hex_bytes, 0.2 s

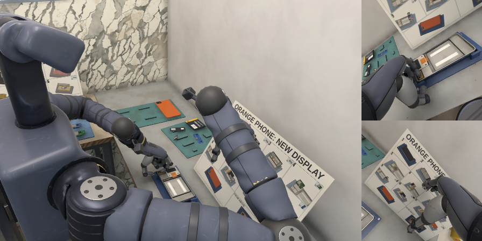R 148 512 648, 0 100 0, 78 0 63, 96, tips 15 -12 123, 21 106 124, 4 106 125, -13 107 122, -28 104 102. L -68 721 763, 0 99 -15, -91 -6 -41, 15, tips 17 -25 106, 17 -67 107, 6 -43 74, -10 -40 66, -21 -39 59. Base. Camera 749, 1 54 84, 100 -2 0

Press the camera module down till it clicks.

8008008008008008000008008008008008008008008008008008008008008008007A37427268037FE82CCFE800800800800800800800800800800800800800800800800800800
